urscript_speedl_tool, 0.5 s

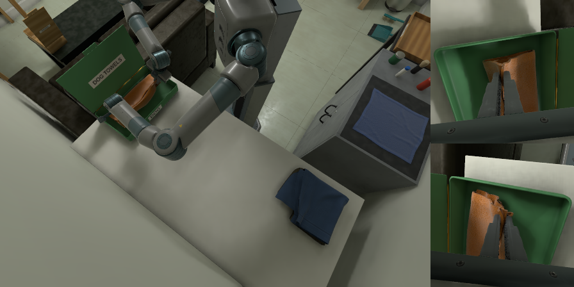R -310 1028 755, -30 93 22, 76 38 -54, 9. L -480 1027 513, -30 93 22, -76 -37 53, 7. Base. Camera 1112, 3 94 34, 100 -3 0

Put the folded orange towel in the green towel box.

speedl(in_tool([-0.001, 0.012, 0.009, 0.00, 0.00, 0.00]), a=5) # right
rq_move(246) # right
speedl(in_tool([0.000, -0.012, 0.009, 0.00, 0.00, 0.00]), a=5) # left
rq_move(246) # left
set_base([0.000, 0.000, 0.000])
